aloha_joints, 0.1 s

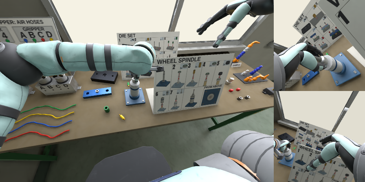R joints 126 119 -76 125 -95 88 -142, 378 -314 385, 12 46 -88, 97 -26 0, 81, tips 13 -10 103, 18 89 104, 3 90 105. L joints 109 19 -78 93 98 -109 133, 469 -116 164, 0 0 -100, -100 0 0, 25, tips 11 -20 104, 20 -58 105, 5 -58 105. Torso joints 225. Base. Head -15 44. Camera 147 -26 492, 59 -19 -79, -26 -96 4
[1.900, 0.338, -1.354, 1.625, 1.715, -1.898, 2.315, 0.31, 0.011, -0.020, 0.104, 0.020, -0.058, 0.105, 0.005, -0.058, 0.105, 2.206, 2.070, -1.333, 2.182, -1.665, 1.543, -2.482, 1.00, 0.013, -0.010, 0.103, 0.018, 0.089, 0.104, 0.003, 0.090, 0.105, 0.225, 0.000, 0.000, 0.000, -0.268, 0.764]

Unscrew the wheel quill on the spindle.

[1.743, 0.425, -1.218, 1.716, 1.536, -1.687, 1.768, 0.36, 0.012, -0.019, 0.104, 0.020, -0.060, 0.105, 0.005, -0.060, 0.105, 2.206, 2.071, -1.332, 2.182, -1.664, 1.543, -2.483, 1.00, 0.013, -0.010, 0.103, 0.018, 0.089, 0.104, 0.003, 0.090, 0.105, 0.225, 0.000, 0.000, 0.000, -0.267, 0.763]
